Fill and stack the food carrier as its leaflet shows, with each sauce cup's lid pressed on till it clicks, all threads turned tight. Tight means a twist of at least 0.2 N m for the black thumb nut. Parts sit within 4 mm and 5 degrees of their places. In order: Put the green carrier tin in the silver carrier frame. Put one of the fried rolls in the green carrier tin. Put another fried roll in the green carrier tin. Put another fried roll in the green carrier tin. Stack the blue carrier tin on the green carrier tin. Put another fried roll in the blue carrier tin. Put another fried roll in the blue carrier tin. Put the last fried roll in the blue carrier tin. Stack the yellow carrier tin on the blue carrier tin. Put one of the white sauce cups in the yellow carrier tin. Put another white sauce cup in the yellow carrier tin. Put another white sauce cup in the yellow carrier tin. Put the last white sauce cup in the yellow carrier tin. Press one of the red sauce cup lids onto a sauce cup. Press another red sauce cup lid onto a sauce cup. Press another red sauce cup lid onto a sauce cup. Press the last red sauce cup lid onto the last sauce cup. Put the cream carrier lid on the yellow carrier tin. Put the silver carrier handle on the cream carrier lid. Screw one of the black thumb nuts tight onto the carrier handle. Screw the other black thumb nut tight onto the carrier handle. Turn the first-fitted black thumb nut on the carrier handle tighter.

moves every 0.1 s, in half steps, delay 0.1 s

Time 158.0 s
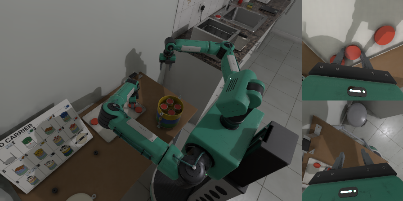C551 R549715502500600500600500505054e642662499 L492756444500600500484500599051e475664359

L500494497
L500472497
L504444495
L519418488502502499500
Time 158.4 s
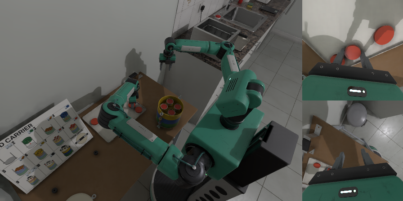C551 R549715502500600500600500505054e642662499 L492752444500600500483500599051e475660358

L534410479502502496500
L551412471501504494500e499446478
L568424463500506493500
L578432461500506490500
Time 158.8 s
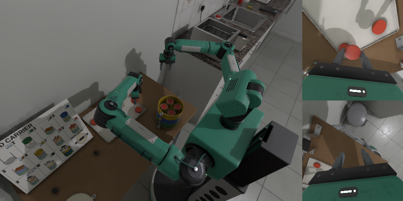C551 R549715502500600500600500505054e642662499 L500734439503600501486499599051e474648352

L578436458500506490500
L580436457500506490500
L582436455500506490500e502466483
L580438457500506490500e505468486
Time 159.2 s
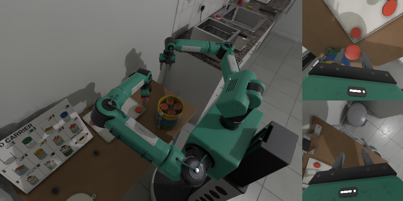C551 R549715502500600500600500505054e642662499 L518719431509600502490499600051e474640348

L581440458500506490500e504474489
L580460457499506488500e504484495
L577484459500506490500
L551514474500504493500
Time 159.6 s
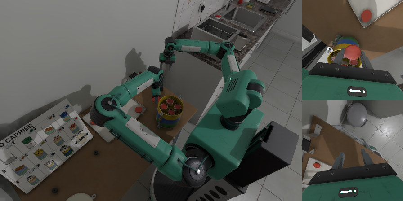C551 R549715502500600500600500505054e642662499 L533709423516599501494500600051e475636346

L523534487
L505528494
hold
hold
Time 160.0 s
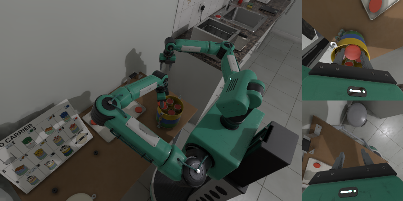C551 R549715502500600500600500505054e642662499 L540714420519598500496500600051e475638347

hold
L508498497
L514500499502500499500
L519504498
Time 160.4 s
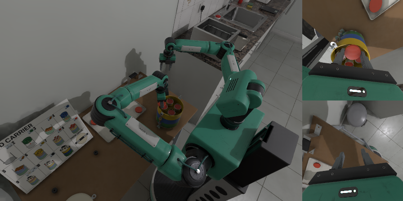C551 R549715502500600500600500505054e642662499 L541714419519598501496500600051e475638348

L518506497
L510512497
L506516498
L503518498
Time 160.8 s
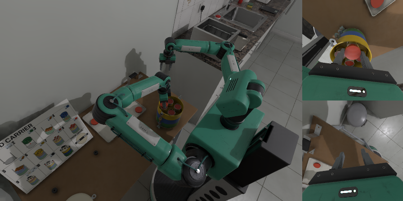C551 R549715502500600500600500505054e642662499 L544716420519598501496500600051e476639350

L500518497
L502512496
L503504498
L506500498
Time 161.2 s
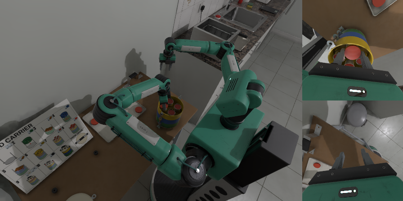C551 R549715502500600500600500505054e642662499 L545720420520598501496500600051e475641351

L506500498
L504502499
L503504498
L500506497e502500503
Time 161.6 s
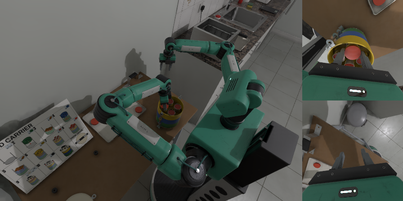C551 R549715502500600500600500505054e642662499 L546720420519598501496500600051e476641352

L499508496
L500508497
L500512497
L499514498
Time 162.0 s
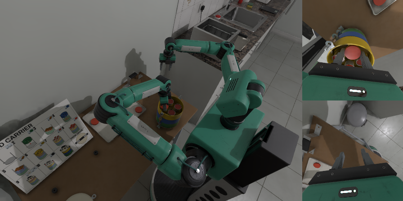C551 R549715502500600500600500505054e642662499 L546722420519598501496499600051e476641352

L500516497
hold
L500512497
L500506497
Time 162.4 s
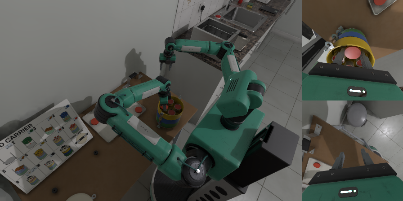C551 R549715502500600500600500505054e642662499 L546722420519598501496500600051e476641352

L500500497
L500498497
hold
hold
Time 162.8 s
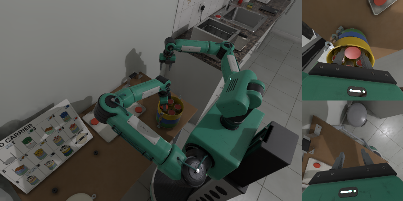C551 R549715502500600500600500505054e642662499 L546722420519598501496500600051e476641352

hold
L500498497500500500513
hold
hold
hold
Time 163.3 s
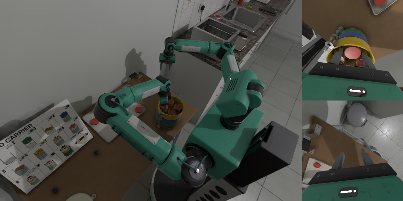C551 R549715502500600500600500505054e642662499 L546722420519598501496500600064e476641352

L500494497
L499472498
L492448499501500502500
L464444509501502504500
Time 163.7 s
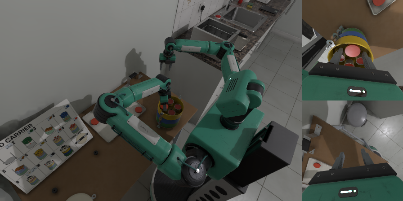C551 R549715502500600500600500505054e642662499 L545718420519598501496500600064e476640352

L435458520500506510500
L412492527500508513500e494500489
L405528530500510513500e493514498
L404546533500510513500
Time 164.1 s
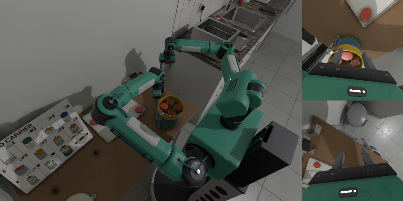C551 R549715502500600500600500505054e642662499 L527714426511599500502500600064e475638348

L410554531500508513500
L419568526501506512500
L433580521503506510500
L451592515502506509500
